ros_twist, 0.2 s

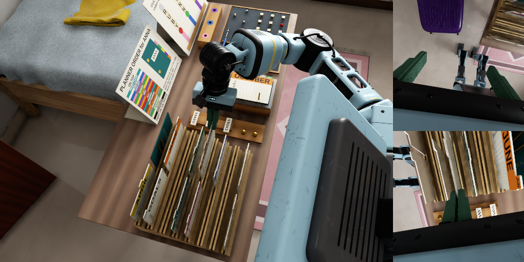R 503 -251 209, -1 40 -92, 100 1 0, 2. L 370 224 389, 0 0 -100, 0 -100 0, 110. Base. Camera 356 151 1036, 20 -40 -89, -95 -29 -9

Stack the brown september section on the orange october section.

right_twist: {linear: {x: -0.002, y: -0.005, z: 0.040}, angular: {x: 0.06, y: 0.02, z: -0.04}}
right_gripper: {position: 0.000}
left_twist: {linear: {x: 0.000, y: 0.000, z: 0.000}, angular: {x: 0.00, y: 0.00, z: 0.00}}
left_gripper: {position: 0.110}
cmd_vel: {linear: {x: 0.000, y: 0.000}, angular: {z: 0.00}}
